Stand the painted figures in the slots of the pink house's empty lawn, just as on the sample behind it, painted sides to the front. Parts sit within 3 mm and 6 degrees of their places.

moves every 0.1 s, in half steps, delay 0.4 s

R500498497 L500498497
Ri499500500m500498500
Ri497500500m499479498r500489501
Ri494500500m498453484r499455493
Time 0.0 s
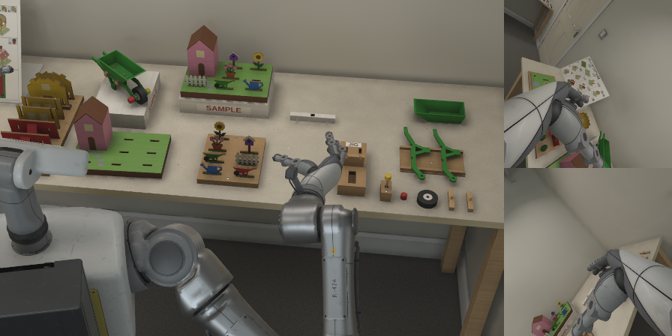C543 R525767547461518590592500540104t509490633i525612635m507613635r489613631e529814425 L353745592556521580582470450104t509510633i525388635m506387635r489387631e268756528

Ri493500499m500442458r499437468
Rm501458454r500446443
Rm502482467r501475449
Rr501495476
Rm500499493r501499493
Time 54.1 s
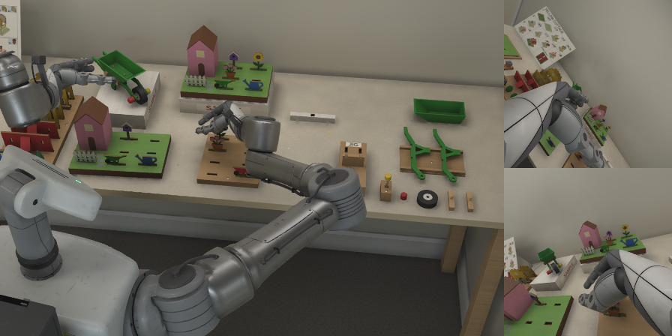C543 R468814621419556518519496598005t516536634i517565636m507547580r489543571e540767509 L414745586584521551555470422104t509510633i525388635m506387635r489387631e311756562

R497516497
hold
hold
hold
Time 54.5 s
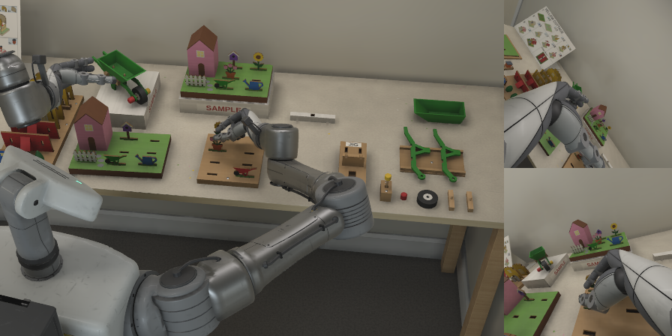C543 R477820620419556518519496598005t516536634i517565636m507547580r489543571e542771506 L415745586584521551555470422104t509510633i525388635m506387635r489387631e311756562

hold
hold
R497498497
hold
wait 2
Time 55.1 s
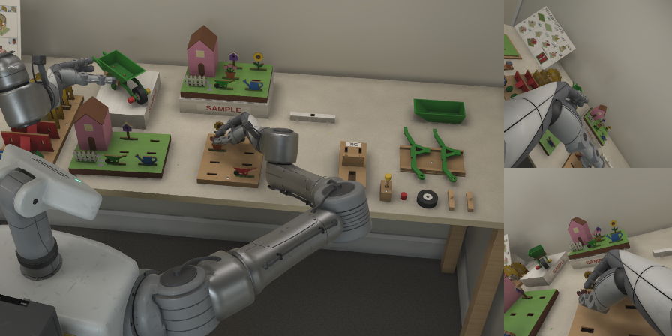C543 R476822620419556518519496598005t516536634i517565636m507547580r489543571e542773506 L414745586584521551555470422104t509510633i525388635m506387635r489387631e311755562

Rt500503500i500496500
Rt501505500i501494500
hold
Rt501504500i501494500
Rt500504500i500495500
Rt500504500
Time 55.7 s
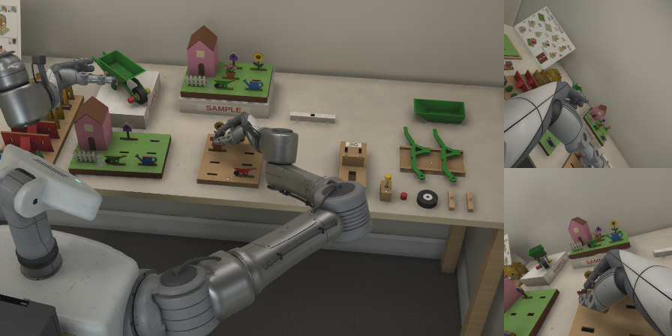C543 R476822620419556518519496598004t516536634i517565636m507547580r489543571e542773506 L414745586584521551555470422104t509510633i525388635m506387635r489387631e311755562

Rt501507497i502490496
Rt502522490i504476489m500500497r500501497
Rt504536481i507465479r500500497
Rt506541478i507465477m500500496r500500497
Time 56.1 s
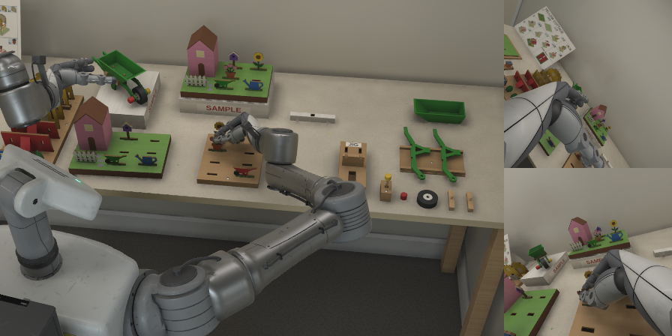C543 R476822620419556518519496598000t517541635i518559636m507547580r489543571e542773506 L414745586584521551555470422104t509510633i525388635m506387635r489387631e311755562

R498492499t506540479i507464477m500500497r500500497
R498482499t505539479m500500497r500500497
R494472498t505539479m500500497r500500497
R488466495t505539479m500500497r500501497
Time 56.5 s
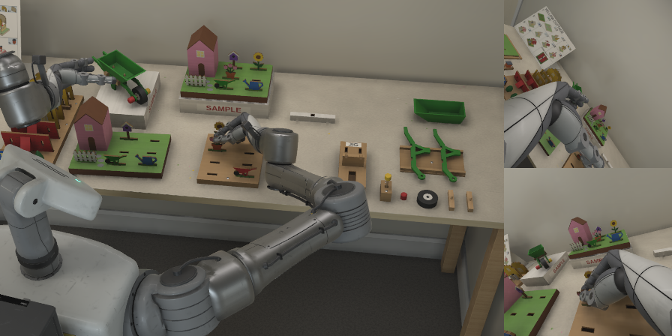C543 R476822620419556518519496598000t517541634i519555636m507547578r489544569e542773506 L414745586584521551555470422104t509510633i525388635m506387635r489387631e311755562

R466468497t505539479m500500497r500501497
R433474496t505539479m500500497r500501497
R403484497t505539479m500500497
R386488495t505539479m500500497r500501498
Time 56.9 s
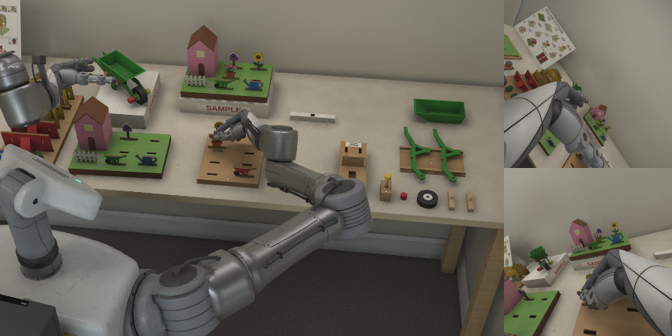C543 R476819620419556518519496598000t517542634i518555635m507547574r489543565e542771506 L414745586584521551555470422104t509510633i525388635m506387635r489387631e311755562

R382492494t505539479m500501498
R383496493t505539479r500502499
R385498494t505539479m500501499
R383500495t505539479i508464478e443524546
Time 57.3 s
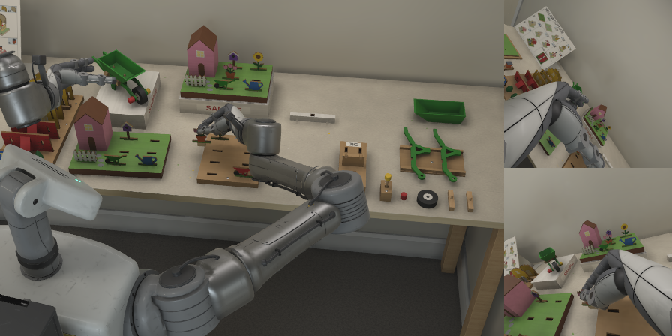C543 R463814619419556518519496598000t517542634i518555635m507547570r489545562e540769509 L414745586584521551555470422104t509510633i525388635m506387635r489387631e311755562

R389502495501500498500t505539479
R397500494t505539479
R421502494t505538479
R451510495t505538479
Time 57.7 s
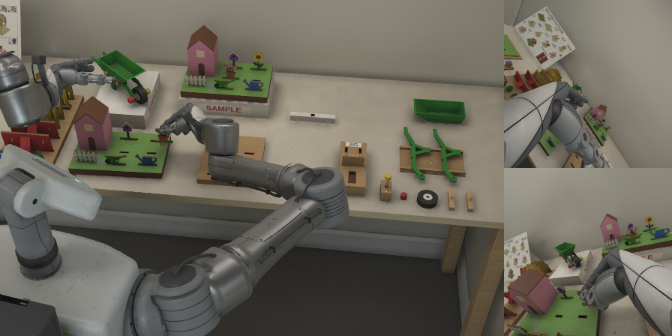C543 R439814618419556517519496598000t517542634i518555635m507548568r489547560e531774517 L414745586584521551555470422104t509510633i525388635m506387635r489387631e311755562

R479512498t505538479
Rt505538479i508463477
Rt505538479
Rt505538479
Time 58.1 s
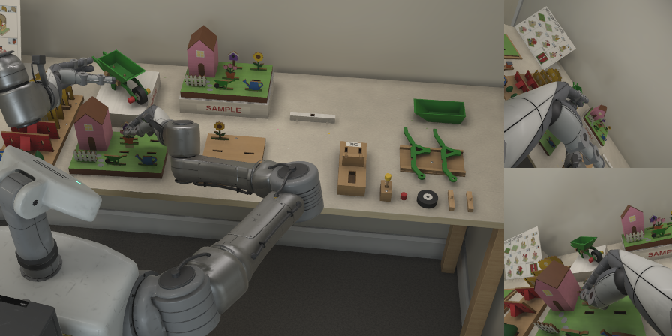C543 R418814618419557518518496598000t517543634i518556635m507549568r489547560e519778525 L414745586584521551555470422104t509510633i525388635m506387635r489387631e312756562

Rt505538479
Rt505538479
Rt505538479
R504500498t505538479
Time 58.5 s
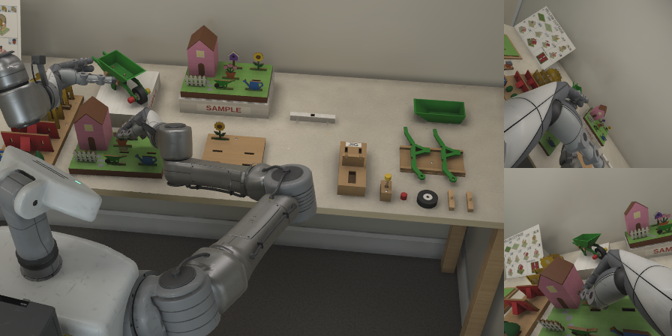C543 R415816618419557518519496598000t517543634i518556635m507549568r489547560e517781526 L414745586584521551555470422104t509510633i525388635m506387635r489387631e312756562

Rt505538479
R503498497t505538479
Rt505538479
Rt505538479
Rt505538479
R500500497t505538479
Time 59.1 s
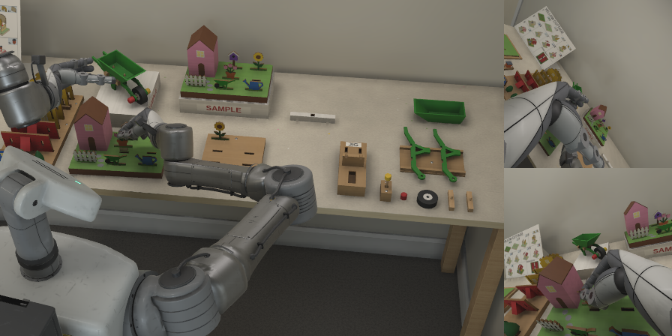C543 R415816617419557518519496598000t517543634i518556635m507549568r489547560e517781526 L414745586584521551555470422104t509510633i525388635m506387635r489387631e312756562

R500502497499502502500t505538479
R500504497t505538479
R500504497500502500500t505538479
R500504497t505538479
R500504497t505538479
R501504498t505538479
R503504497t505538479
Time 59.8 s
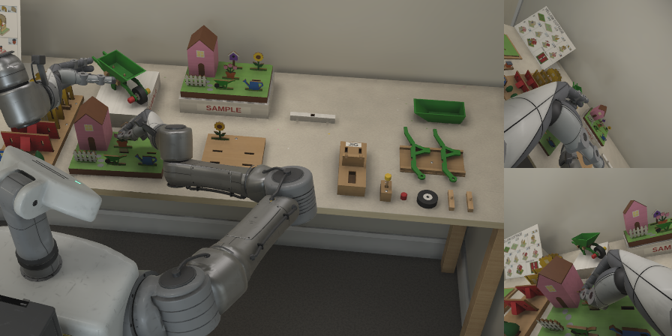C543 R415817617419556518519497598000t517543634i518556635m507549568r489547560e517782526 L414745586584521551555470422104t509510633i525388635m506387635r489387631e312756562

R501502496t505538479
Rt505538479
Rt505538479
Rt505538479
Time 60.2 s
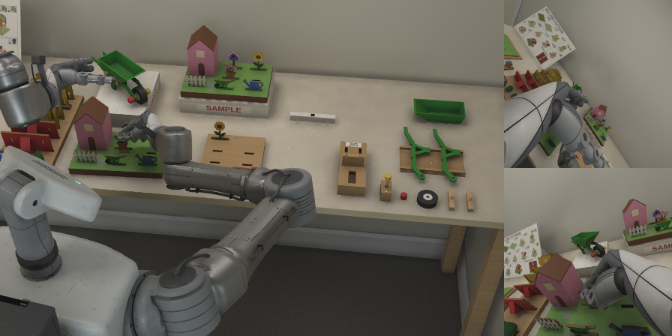C543 R415819617420556519520496598000t517543634i518556635m507549568r489547560e517783526 L414745586584521551555470422104t509510633i525388635m506387635r489387631e312756562

Rt505538479
R501500498t505538479
R501504498t505538479
R500506497t505538479
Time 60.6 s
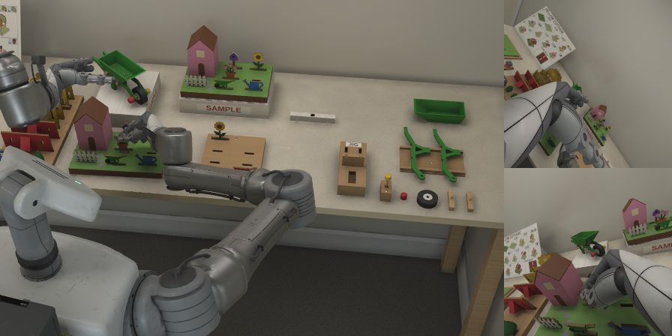C543 R415819617420556519520496598000t517543634i518556635m507549568r489547560e517784525 L414745586584521551555470422104t509510633i525388635m506387635r489387631e312756562

R500508497t505538479
R501506498t505538479
Rt505538479
Rt505538479
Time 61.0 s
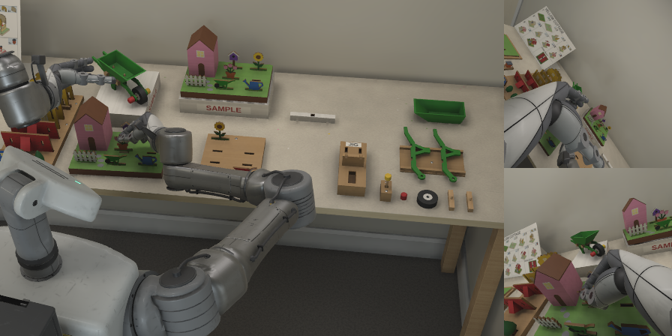C543 R415820617420556519520496598000t517543634i518556635m507549568r489547560e517784525 L414745586584521551555470422104t509510633i525388635m506387635r489387631e312756562

Rt505538479
Rt505538479
Rt505538479
Rt505538479
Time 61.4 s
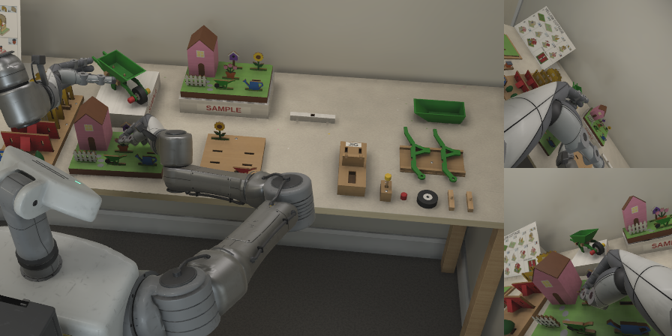C543 R415821617420556519520496598000t517543634i518556635m507549568r489547560e517786525 L414745586584521551555470422104t509510633i525388635m506387635r489387631e312756562

Rt503526488i505474487
Rt500506498i501494498
Rt500499500i500501500
R500500497
